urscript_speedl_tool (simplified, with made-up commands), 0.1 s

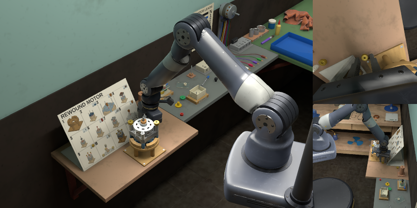R -43 1162 1307, -7 100 -5, 56 0 -83, 30. Base. Camera 1189, -1 62 79, 100 1 0

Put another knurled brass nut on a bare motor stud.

speedl(in_tool([0.000, 0.003, 0.008, 0.00, 0.00, 0.00]), a=5)
rq_move(184)
set_base([0.000, 0.000, 0.00])
